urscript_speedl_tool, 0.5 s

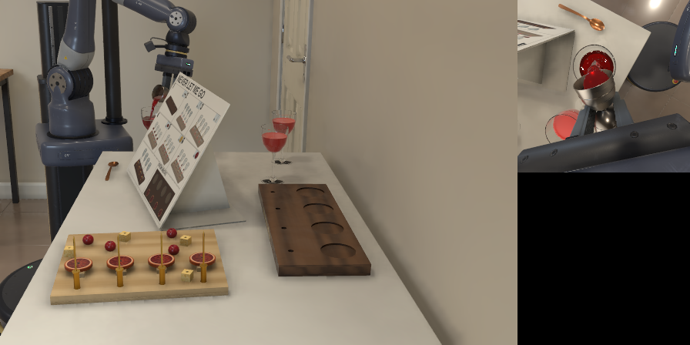R -247 361 1776, -15 97 -17, -75 0 66, 29. Base. Camera 1348, 1 31 95, 100 -3 0

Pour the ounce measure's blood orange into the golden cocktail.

speedl(in_tool([0.015, -0.002, -0.027, 0.01, -0.72, 0.00]), a=5)
rq_move(211)
set_base([0.000, 0.000, 0.000])
